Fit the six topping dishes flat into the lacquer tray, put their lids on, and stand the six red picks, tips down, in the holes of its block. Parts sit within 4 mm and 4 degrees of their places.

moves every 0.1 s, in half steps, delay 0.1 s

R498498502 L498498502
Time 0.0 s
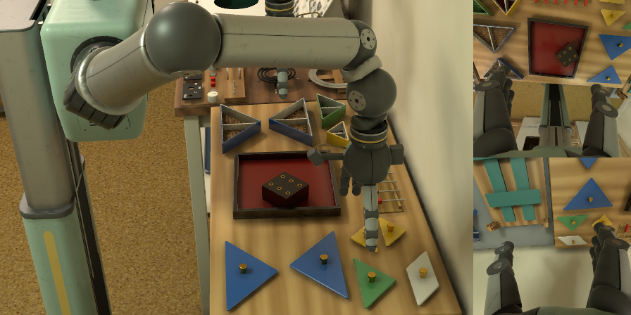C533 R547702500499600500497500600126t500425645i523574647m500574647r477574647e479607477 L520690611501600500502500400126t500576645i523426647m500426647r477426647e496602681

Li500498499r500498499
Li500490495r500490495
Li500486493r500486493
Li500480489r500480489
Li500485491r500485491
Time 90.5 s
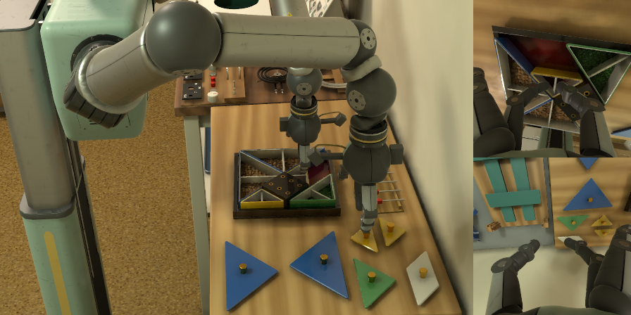C533 R547702500499600500497500600040t500470645i523600631m500528646r477600631e479606477 L533745611501599511509511401018t500519645i523398630m500484646r477398630e515625661

L533484558494438496500t500503500
L536496564494432496500e492510566
L536498564494430494500e491512562
L535498562494430496500e489516559
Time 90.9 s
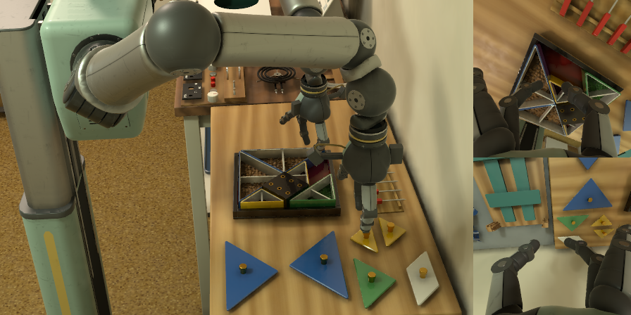C533 R547701500499600500497500600040t500470645i523600631m500528646r477600631e479606477 L541741623500600507553505415030t500525645i523398629m500477647r477397629e513626675

L535498562494432496500e488532565
L536498564494432498500e486540569
L536500566494430498500
L536500564494432500500
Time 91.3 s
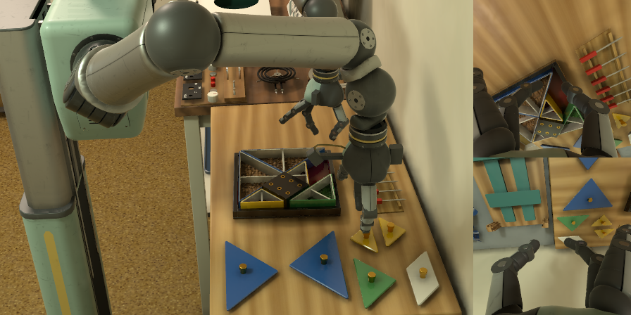C533 R547702500499600500497500600040t500470645i523600631m500528646r477600631e479606476 L549741637500600502589501454030t500524645i523398629m500477647r477397629e510633690

L536498564494430500500
L536498564494430500500
L535498562494430502500
L536498564494430502500
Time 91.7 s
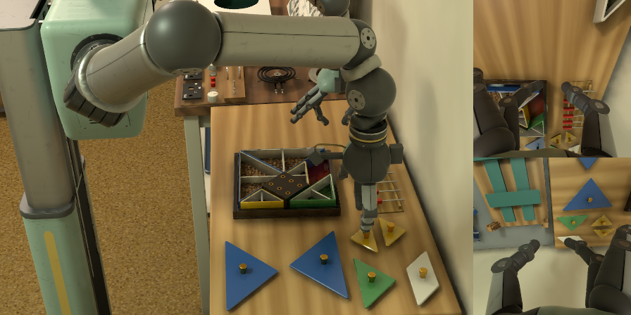C533 R547702500499600500497500600040t500470645i523600631m500528646r477600631e479606476 L557741651501600497600500506030t500524645i523398629m500477647r477397629e506638699

L535498562496432502500
L537498562496432504500
L536498564494432506500e498516508
L536498564494430506500e500514504
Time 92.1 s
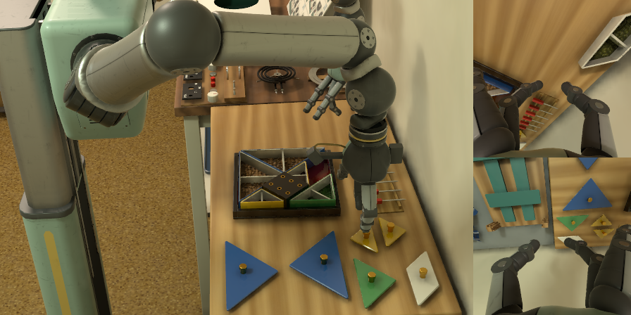C533 R547701500499600500497500600040t500470645i523600631m500528646r477600631e479606476 L565741665500600493583504556030t500524645i523398629m500477647r477397629e504642703

L537498562494432506500
L536498564494430506500
L535498562496432508500
L533504562496434508500
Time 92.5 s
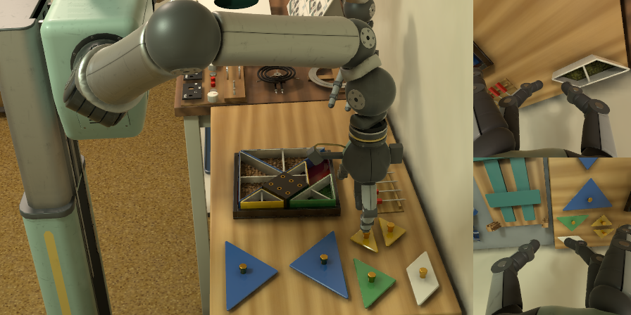C533 R547701500499600500497500600040t500470645i523600631m500528646r477600631e479606476 L574741679500599488543511590030t500524645i523398629m500477647r477397629e504646703

L533508554496440508500
L524522541496454506500
L515532527498470504500
L505528514500486502500
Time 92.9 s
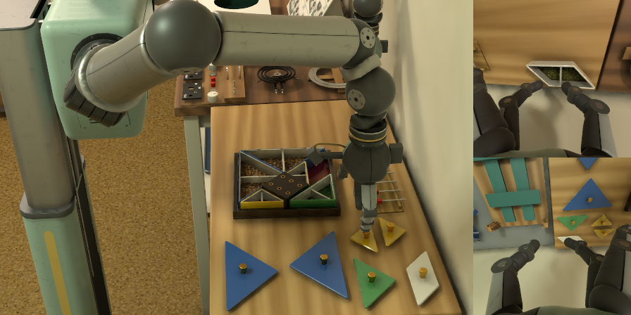C533 R547702500499600500497500600040t500470645i523600631m500528646r477600631e479606476 L580745690500599484503516599030t500524645i523398629m500477647r477397629e508652698

L500516504
L496506500
L496500500500500498500
hold
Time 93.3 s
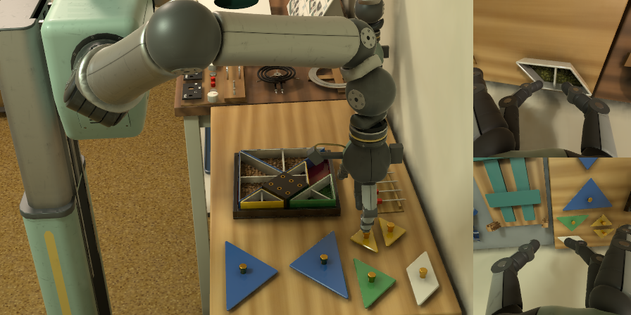C533 R547701500499600500497500600040t500470645i523600631m500528646r477600631e479606476 L581749691500599485499515599030t500524645i523398629m500477647r477397629e508654698

hold
hold
hold
hold
L496498498
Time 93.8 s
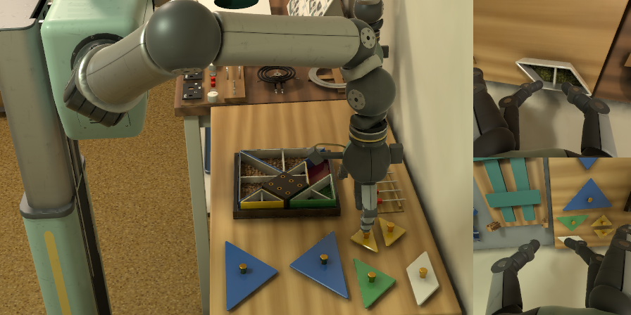C533 R547701500499600500497500600040t500470645i523600631m500528646r477600631e479606476 L581749691501599484499516599030t500524645i523398629m500477647r477397629e508654698

L496498498
hold
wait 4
L496502500t500496500m500504500
L494506500t500495500m500505500
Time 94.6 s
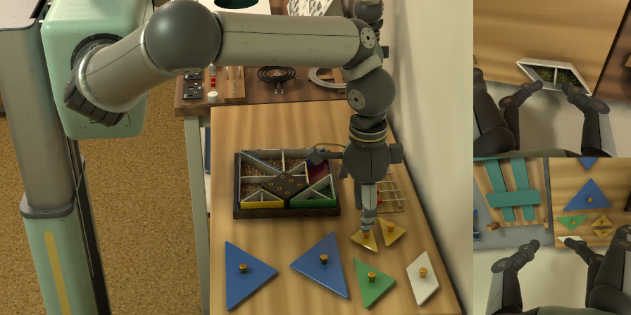C533 R547701500499600500497500600040t500470645i523600631m500528646r477600631e479606476 L581749691501599484499516599028t500524645i523398629m500478647r477397629e508654698

L494514502500498502500t500495500m500505500
L494522502t500495500m500505500
L496526500t500495500m500505500
L496524500t500495500m500505500
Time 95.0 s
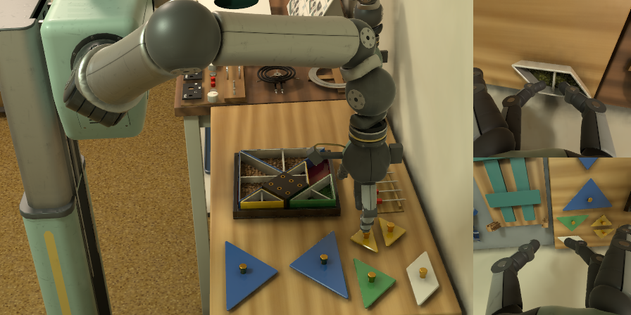C533 R547701500499600500497500600040t500470645i523600631m500528646r477600631e479606476 L580753691500599484498516599016t500518645i523398629m500484647r477397629e509657697

L496518500t500495500m500505500
L496510500t500495500m500505500
Lt500495500m500505500
Lt500495500m500505500
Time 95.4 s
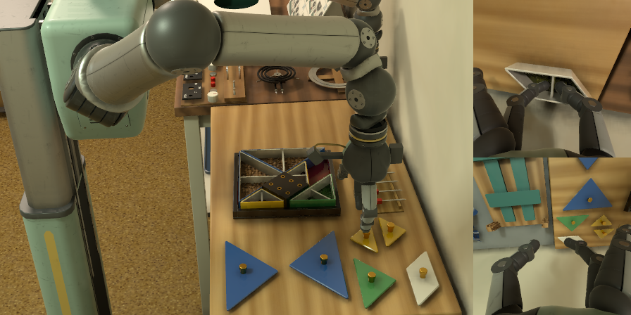C533 R547701500499600500497500600040t500470645i523600631m500528646r477600631e479606476 L580756691500599484498516599005t500513645i523398629m500490647r477397629e509659696

Lt500495500m500505500
Lt500499499m500501499
Lt500494497i500502502m500509495r500502502
Lt500489495i500505505m500517491r500506505
Lt500486493i500506505m500522488
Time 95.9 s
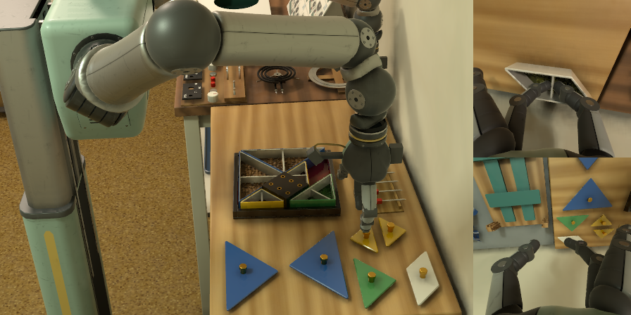C533 R547701500499600500497500600040t500470645i523600631m500528646r477600631e479606476 L580756691500599484498516599000t500510645i523398630m500492646r477398630e509659696

Li500506505r500506505
Lt500486493i500506505m500520489r500506505
Li500507505r500506505
Li500507505r500507505
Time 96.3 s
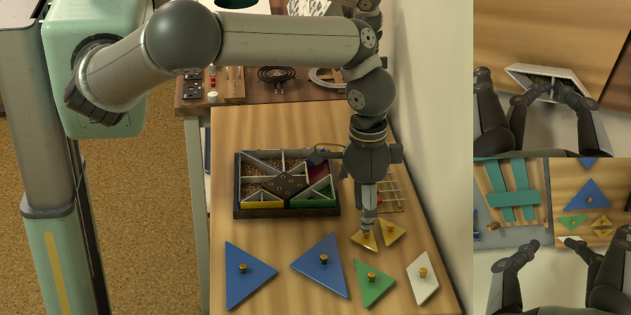C533 R547701500499600500497500600040t500470645i523600631m500528646r477600631e479606476 L580757691500599484498516599000t500509644i523405636m500493646r477405636e509659696

L496490500
L496472500i500505503
L496450500r500502501
L492434494i500504502r500502501
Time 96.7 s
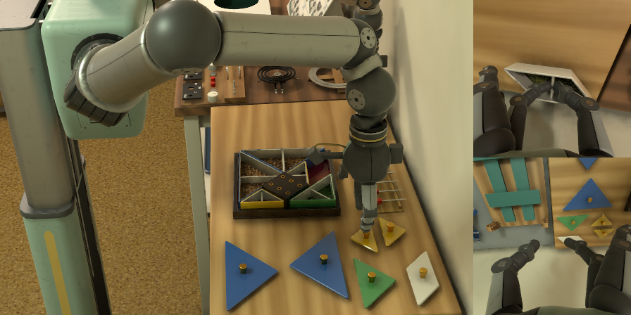C533 R547702500499600500497500600040t500470645i523600631m500528646r477600631e479606476 L580753691500599484498516599000t500509644i523412641m500493646r477411640e508656698

L487426479i500504502r500503501
L473438454i500504502r500503502e483460523
L460456428500502500500i500504502r500504502e481470525
L449476407i500504502r500504502e485486519
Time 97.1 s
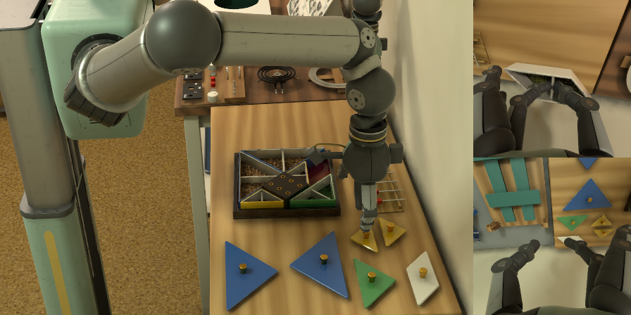C533 R547702500499600500497500600040t500470645i523600631m500528646r477600631e479607477 L576740684500599485498515599000t500509644i523417643m500493646r477415642e504648704

L446490397e494496508
L442500391500502502500i500503501r500502501
L444498393r500503501
L444498393498502500500
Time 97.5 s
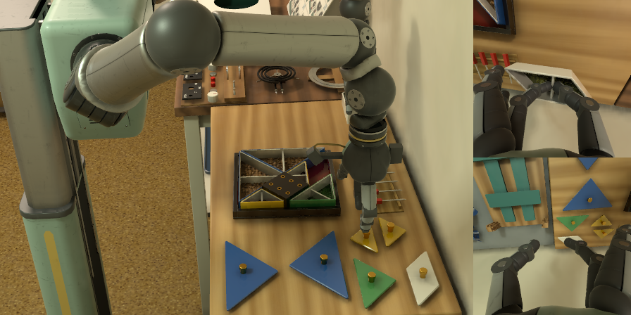C533 R547701500499600500497500600040t500470645i523600631m500528646r477600631e479606476 L565738661500599485500515599000t500509644i523420644m500493646r477419644e503647706

L442498393
L440498392498502502500i500502501r500502501
L444496395e526500461
L444498395500502500500e531500450
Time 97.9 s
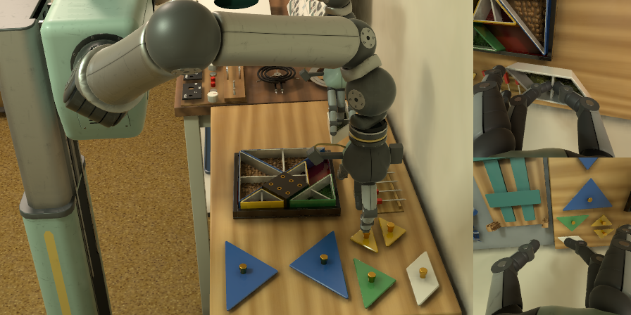C533 R547701500499600500497500600040t500470645i523600631m500528646r477600631e479607477 L553738637500599484501516599000t500509644i523420644m500493646r477422645e507649700

L447502403500502500500e529506452
L458514422e527514455
L469522444e520518463
L484516471
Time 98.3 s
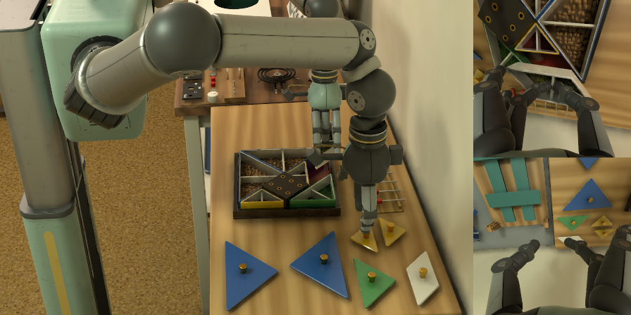C533 R547701500499600500497500600040t500470645i523600631m500528646r477600631e479606476 L544740617500599485502515599000t500509644i523421645m500493646r477423645e512650691

L490516493
hold
hold
hold
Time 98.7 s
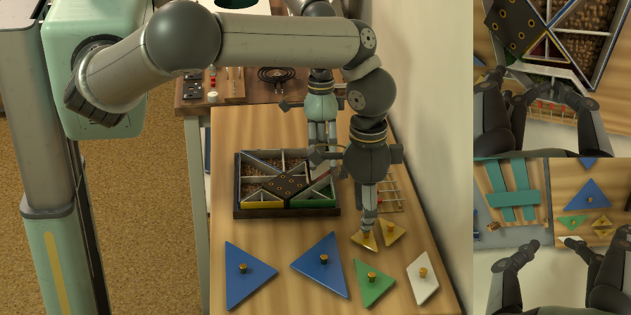C533 R547701500499600500497500600040t500470645i523600631m500528646r477600631e479606477 L542743615500599485502515599000t500509644i523421645m500493646r477423645e513652690

hold
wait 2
L498498504
hold
hold
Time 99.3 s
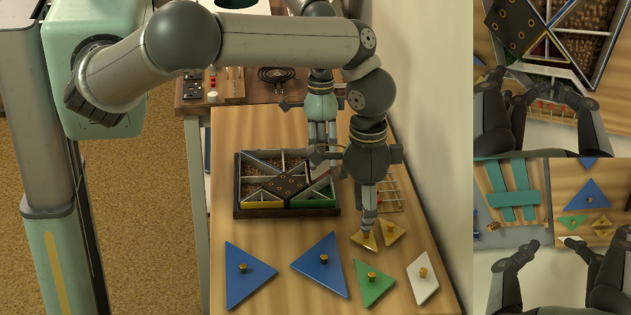C533 R547702500499600500497500600040t500470645i523600631m500528646r477600631e479607477 L543743615500599484502516599000t500509644i523421645m500493646r477423645e512652690

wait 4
Li500491495m500520490r500491495
hold
Li500491495r500491495
Li500491495r500491495
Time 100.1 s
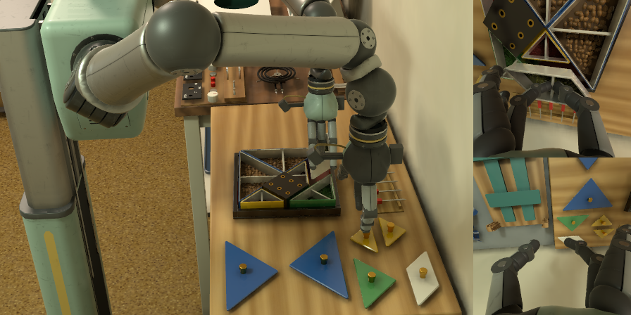C533 R547702500499600500497500600040t500470645i523600631m500528646r477600631e479607477 L542743615500599484502516599000t500509644i523414641m500493646r477416642e512652690

Li500492494r500491495
Li500492494r500492494
Li500492494r500492494
Li500493495r500493494
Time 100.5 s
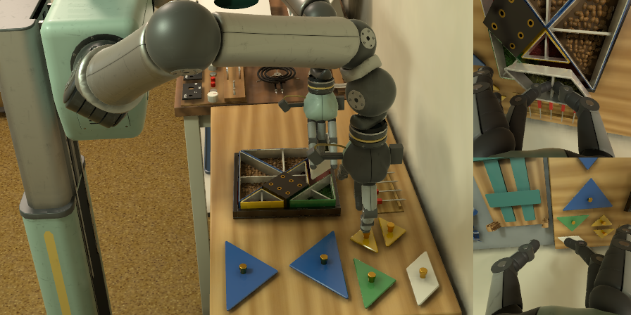C533 R547702500499600500497500600040t500470645i523600631m500528646r477600631e479607477 L542743615500599484502516599000t500509644i523404634m500493646r477406636e512652690

hold
hold
hold
L496498504
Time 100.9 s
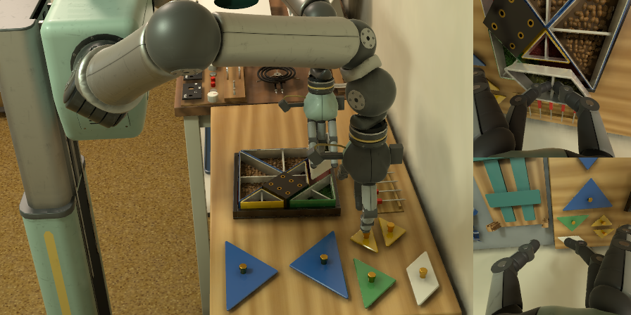C533 R547702500499600500497500600040t500470645i523600631m500528646r477600631e479607477 L542743615500599484502516599000t500509644i523399630m500493646r477400631e512652690

L494500504
L494506504
L496514504
L498518502
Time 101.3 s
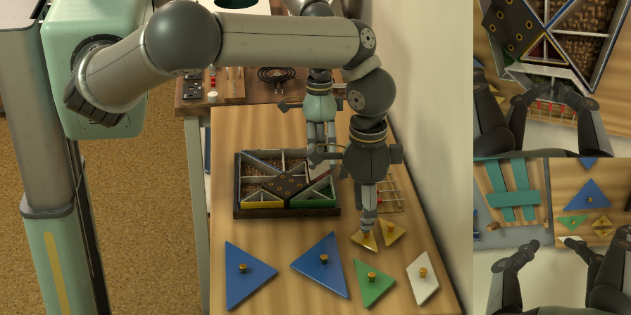C533 R547702500499600500497500600040t500470645i523600631m500528646r477600631e479607477 L542745615500599484502516599000t500509644i523399630m500493646r477400631e512653691

L498522502
L498524502
L498524502
L498522502500500498500
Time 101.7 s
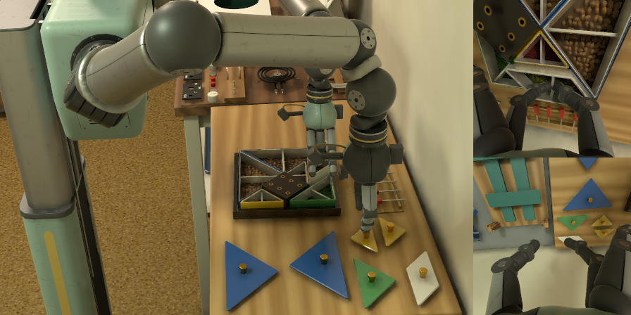C533 R547702500499600500497500600040t500470645i523600631m500528646r477600631e479607477 L542750616499599485502515599000t500509644i523399630m500493646r477400631e513656690

L498520502
L498516500
L498512500
L498506502
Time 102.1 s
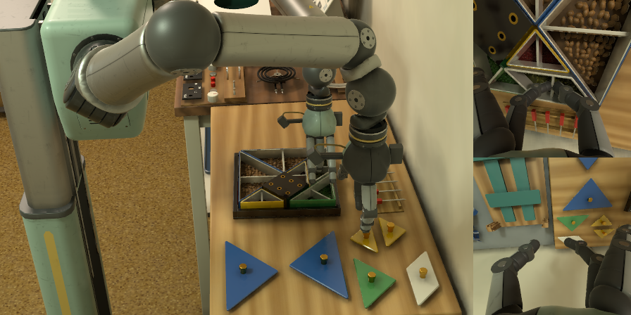C533 R547702500499600500497500600040t500470645i523600631m500528646r477600631e479607477 L542754615500599485502515599000t500509644i523399630m500493646r477400631e513659690

hold
hold
hold
L498500502t500493497i500499499m500510496r500499499
Lt500499500i500501500m500501500r500501500
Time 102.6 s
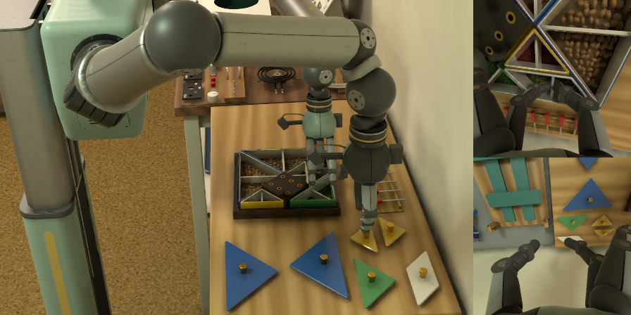C533 R547702500499600500497500600040t500470645i523600631m500528646r477600631e479607477 L542755616500599485502515599000t500509644i523399630m500493646r477400631e513659690

L498500500t500501500i500500501m500499500r500500501
hold
Lt500501499m500500499
L498496502t500501500i500499500m500499500r500501500
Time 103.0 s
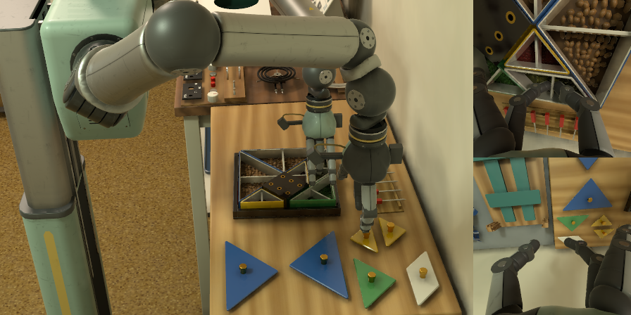C533 R547702500499600500497500600040t500470645i523600631m500528646r477600631e479607477 L542755615500599485502515599002t500511645i523399630m500491646r477399630e513659689

L498476502t500505500m500495500
L498456502t500510500m500489500
L498440502t500512500i500499499m500488500r500496496
L498426502m500490500e498452502
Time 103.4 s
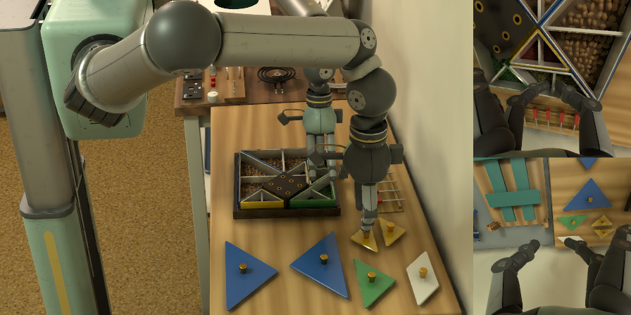C533 R547702500499600500497500600040t500470645i523600631m500528646r477600631e479607477 L542749615500599485502515599014t500517645i523398630m500485646r477403634e512655691

L496424506e496434500
L497426510e492436504
L496432528e483444517
L493442550e472446532
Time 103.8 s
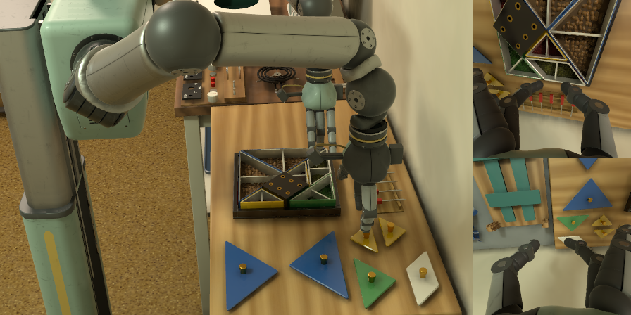C533 R547702500499600500497500600040t500470645i523600631m500528646r477600631e479607477 L542733617501599485502515599029t500524645i523397629m500477646r477403634e510642693

L490464574e463466548
L489486590e456490562
L489496596e452502565
L489498598e448506565
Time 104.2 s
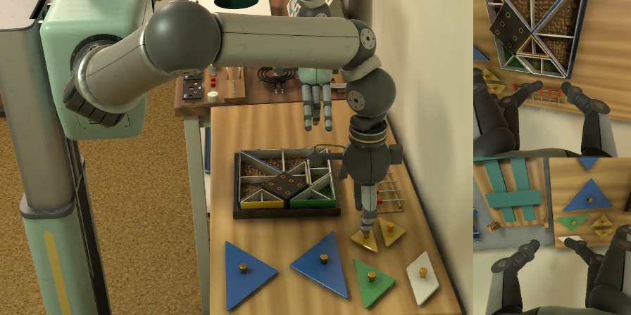C533 R547702500499600500497500600040t500470645i523600631m500528646r477600631e479606477 L540726633501599484502516599029t500524645i523397629m500477646r477403634e500637707

L489500598e449506557
L489498596
L489498598
L488500600
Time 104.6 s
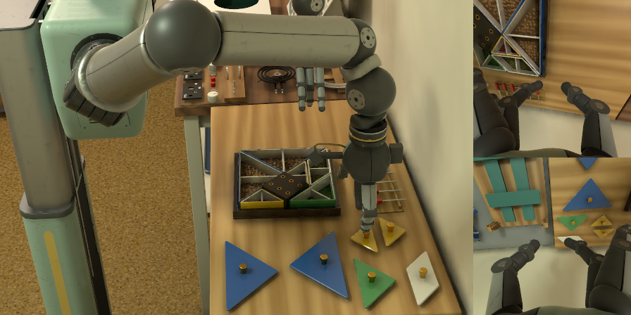C533 R547701500499600500497500600040t500470645i523600631m500528646r477600631e479606476 L538726655500599484502516599029t500524645i523397629m500477646r477403634e487639720

L489498598
L489498594
L491500584e458504526
L492500570
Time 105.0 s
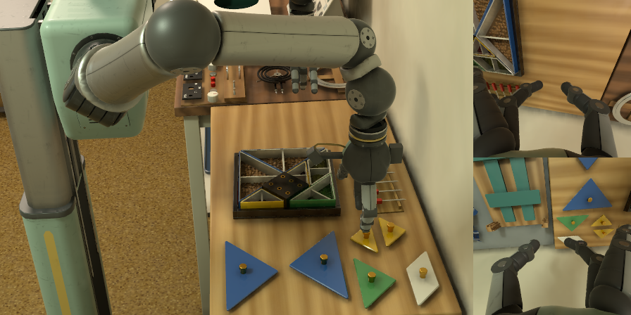C533 R547701500499600500497500600040t500470645i523600631m500528646r477600631e479606477 L536726676500599484502516599029t500524645i523397629m500477646r477403634e475641729

L496498544
L495498522
hold
hold
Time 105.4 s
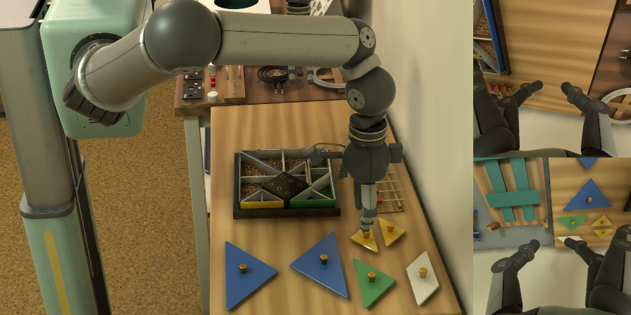C533 R547701500499600500497500600040t500470645i523600631m500528646r477600631e479606477 L535726685500599484502516599029t500524645i523397629m500477646r477403634e471642730

hold
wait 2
L498498498
hold
hold
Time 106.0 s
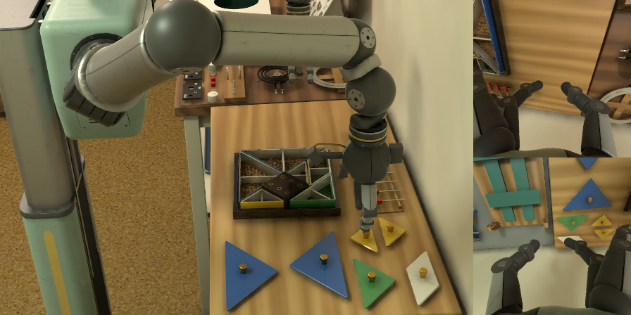C533 R547701500499600500497500600040t500470645i523600631m500528646r477600631e479606477 L535726684500599485502515599029t500524645i523397629m500477646r477403634e472642730

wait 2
R496498496
R494498492500502500500
R491496485500504498500
R489494479500506498500
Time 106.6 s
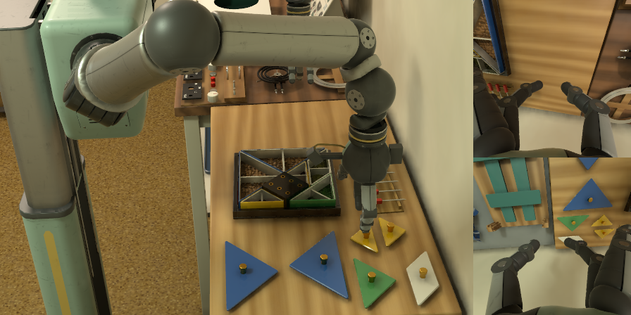C533 R547701499499600500498500600040t500470645i523600631m500528646r477600631e478607475 L535726684500599485502515599029t500524645i523397629m500477646r477403634e472642730

R485494473500508498500e484498493
R484494469500508498500e480496493
R480492465500508498500e479498489
R478492461502510498500e475500485
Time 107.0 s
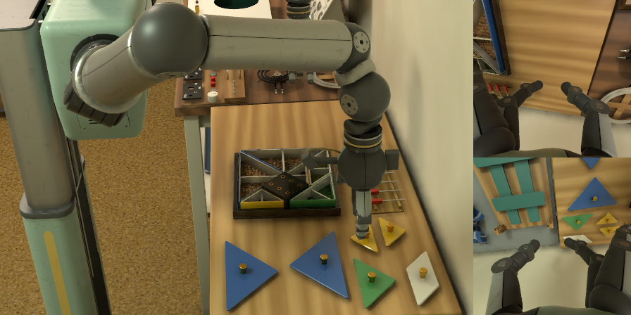C533 R544700493501600500504500600040t500470645i523600631m500528646r477600631e472606473 L535726684500599485502515599029t500524645i523397629m500477646r477403634e472642730

R474496458502512498500e471502482
R470498458502514498500e469504480
R466500458504514498500e465508478
R464502458506514498500e461510478
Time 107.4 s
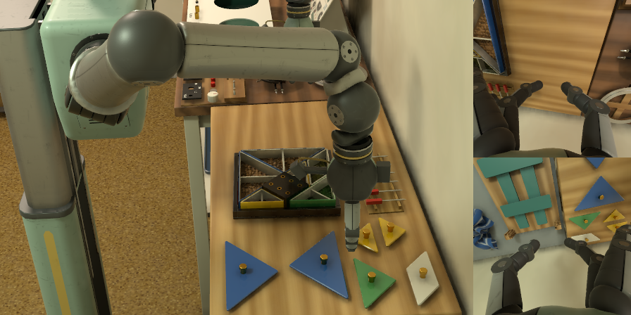C533 R539700484503600502513497599040t500470645i523600631m500528646r477600631e464607467 L535726684500599485502515599029t500524645i523397629m500477646r477403634e472642730

R460506460506514498500e459514476
R458510466508514500500e459518476
R458516470510514501500e459522476
R457522476510514501500e459526476
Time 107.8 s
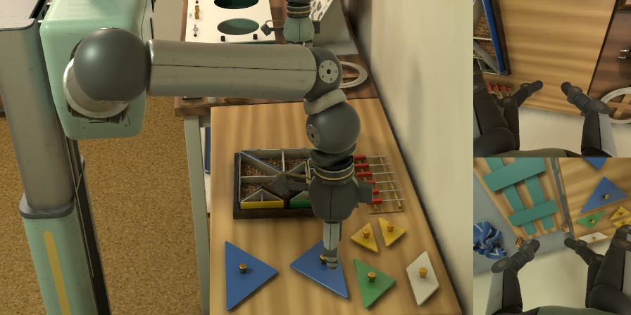C533 R530702476504600508524491597040t500470645i523600631m500528646r477600631e454612461 L535726684500599485502515599029t500524645i523397629m500477646r477403634e472642730

R457526484512514501500e459532474
R458530492514512501500e461538474
R460536500514510501500e465544476
R463540512516508501500
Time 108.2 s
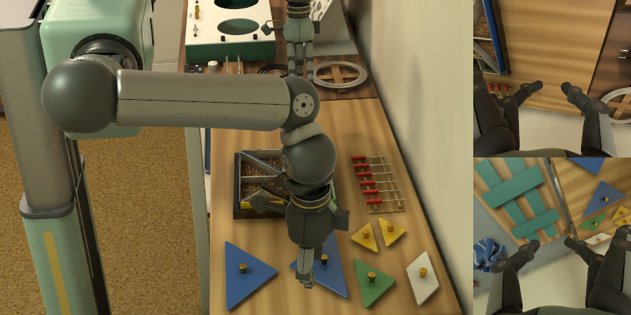C533 R522708473505598518533482593040t500470645i523600631m500528646r477600631e444621455 L535726684500599485502515599029t500524645i523397629m500477646r477403634e472642730

R467542524518506501500
R470544534520504503500e481556479
R473544545520502503500e487564479
R479544555520498503500e493566482
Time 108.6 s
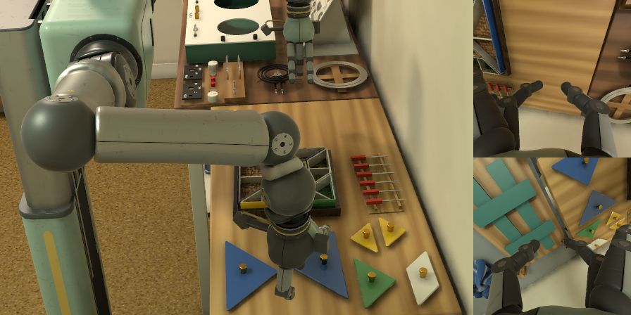C533 R515718480504595531537469588040t500470645i523600631m500528646r477600631e439633451 L535726684500599485502515599029t500524645i523397629m500477646r477403634e472642730

R482542563520494503500e505568486
R486540573522492503500e511568489
R489534582520490501500e516570493
R493528588518486501500e526566495
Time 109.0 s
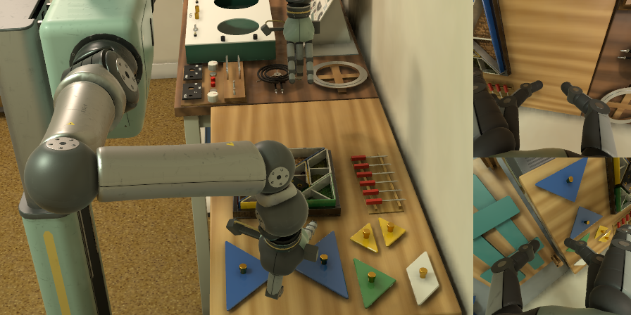C533 R512727495501589546534457584040t500470645i523600631m500528646r477600631e440647448 L535726684500599485502515599029t500524645i523397629m500477646r477403634e472642730

R493522592518484503500e538558500
R491518590516482503500e542554502
R493512592512480501500e546550505
R491510590510478501500e554540509 Le502500498
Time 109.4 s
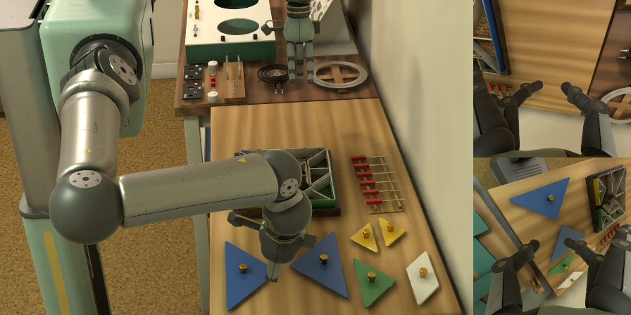C533 R511732515493583556524447581040t500470645i523600631m500528646r477600631e448658449 L535726684500599485502515599029t500524645i523397629m500477646r477403634e472642730

R489504588508474500500e559530513
R485500585506472500500e565522516
R484498577504474500500e563512518
R482496565500474500500e565502520
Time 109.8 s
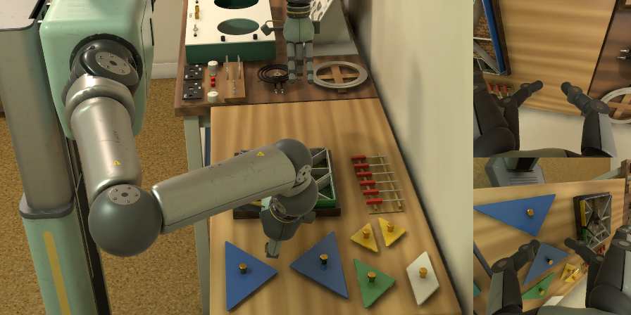C533 R508733533481580557508443582040t500470645i523600631m500528646r477600631e461663452 L535726684500599485502515599029t500524645i523397629m500477646r477403634e472642730

R479496557498474500500e563496522
R479496549494474498500e563488524
R478496539492474498500e561482525
R478496529490476497500e557478525
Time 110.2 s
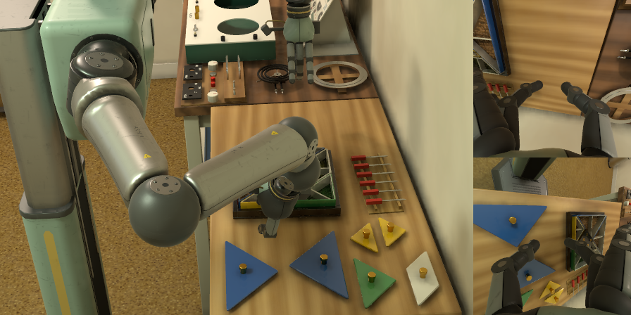C533 R504732545471582550491446584040t500470645i523600631m500528646r477600631e474660457 L535726684500599485502515599029t500524645i523397629m500477646r477403634e472642730

R479498519490478499500e549470527
R479498511488478497500e547466527
R484496505486480497500e544462529
R484498497484482497500e540458530
